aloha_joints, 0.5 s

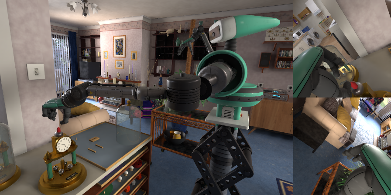R joints 90 73 -30 97 -99 115 -164, 380 -426 1403, -1 -1 -100, 100 -1 -1, 96, tips 15 -12 123, 21 106 124, 4 106 125, -13 107 122, -28 104 102. L joints 37 80 -37 71 91 -30 -5, 558 605 1080, 35 -2 -94, -92 -20 -34, 30, tips 18 -26 118, 18 -84 129, 5 -57 110, -10 -40 66, -22 -38 60. Torso joints 367. Base. Camera -65 957 1332, 49 -84 -22, -86 -51 4
[0.648, 1.392, -0.643, 1.247, 1.596, -0.522, -0.081, 0.31, 0.018, -0.026, 0.118, 0.018, -0.084, 0.129, 0.005, -0.057, 0.110, -0.010, -0.040, 0.066, -0.022, -0.038, 0.060, 1.578, 1.269, -0.517, 1.690, -1.734, 2.006, -2.856, 1.00, 0.015, -0.012, 0.123, 0.021, 0.106, 0.124, 0.004, 0.106, 0.125, -0.013, 0.107, 0.122, -0.028, 0.104, 0.102, 0.367, 0.000, 0.000, 0.000]

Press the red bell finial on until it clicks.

[0.648, 1.391, -0.644, 1.247, 1.595, -0.521, -0.081, 1.00, 0.015, 0.012, 0.123, 0.024, -0.105, 0.124, 0.006, -0.107, 0.125, -0.010, -0.040, 0.067, -0.021, -0.039, 0.060, 1.577, 1.270, -0.517, 1.691, -1.734, 2.005, -2.856, 1.00, 0.015, -0.012, 0.123, 0.021, 0.106, 0.124, 0.004, 0.106, 0.125, -0.013, 0.107, 0.122, -0.028, 0.104, 0.102, 0.367, 0.000, 0.000, 0.000]
